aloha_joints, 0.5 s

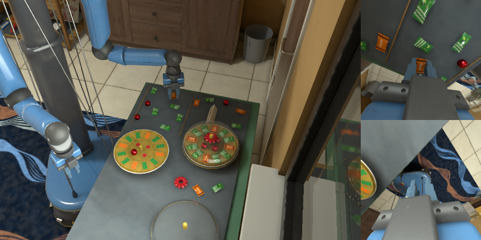R joints -5 5 104 0 -109 3, 460 -180 121, 0 0 -100, 5 -100 0, 23. L joints 40 -9 106 0 -97 -72, 310 408 50, 0 0 -100, -54 -84 0, 25. Torso joints 745. Base. Camera 1272 -319 1211, -52 42 -74, 62 78 0
[0.694, -0.158, 1.857, -0.003, -1.699, -1.261, 0.27, -0.093, 0.093, 1.807, 0.001, -1.906, 0.046, 0.25, 0.745, 0.000, 0.000, 0.000]

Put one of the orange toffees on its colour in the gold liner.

[0.235, -0.126, 1.891, -0.001, -1.765, -0.924, 0.25, -0.092, 0.093, 1.808, 0.001, -1.906, 0.046, 0.25, 0.745, 0.000, 0.000, 0.000]
